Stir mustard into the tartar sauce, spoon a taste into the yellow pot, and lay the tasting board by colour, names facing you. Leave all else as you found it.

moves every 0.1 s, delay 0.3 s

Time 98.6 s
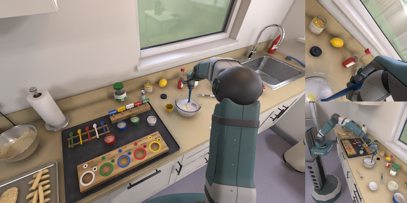C545 R560643424517598505488497599000t515535624i525551626m505548625e550552314 E498544

R462489501499493500500
R467493528500494500500
R484499546
R501502551500500500500
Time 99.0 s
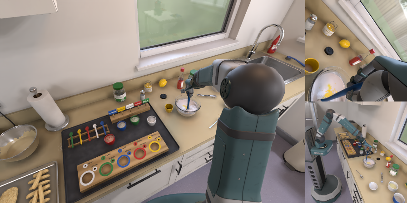C545 R554641409517598506485496599000t515534624i525551626m505548625e547544302 E498544

R522504544500504500500
R538504533500506500500
R547503512501508500500
R546502492501508500500
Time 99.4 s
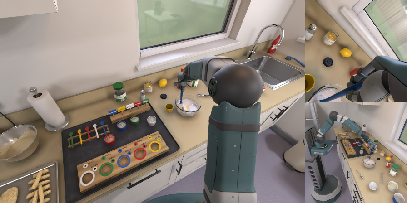C545 R547639424517598506480497598000t515534624i525551626m505548625e545550312 E498544

R525504471
R500507460500501500500
R473506465500496500500
R460502474500493500500
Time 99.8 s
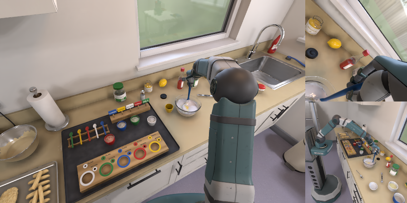C545 R563641430517598505490497599000t515534624i525551626m505548625e551556318 E498544

R470495471
R492490462499499500500
R520491468499504500500
R540497486499508500500
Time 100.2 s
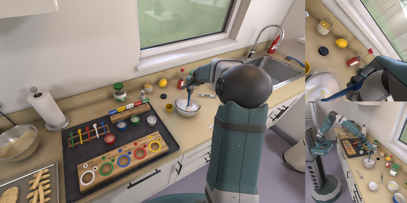C545 R556643417517598506487496599000t515534624i525551626m505548625e548548309 E498544

R547500511499509500500
R543498529500507500500
R528496542i496487494m500496498
R511497549500500500500
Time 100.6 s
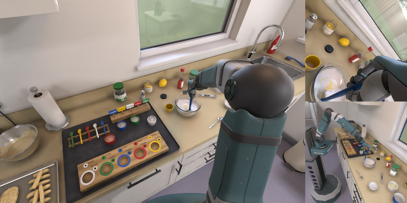C545 R561640406517598505490496599000t515534624i525551626m505548625e549543301 E498544

R489500549500496500500
R471502541500494500500
R457503524501492500500
R452504506501492500500t505512496
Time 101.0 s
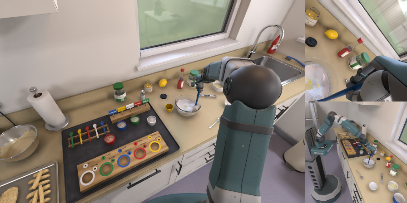C545 R572639421517598503496497600000t514535624i526550625m506548625e553550312 E498544

R462507481501494500500
R480509464
R509506465501502500500
R530502477500506500500
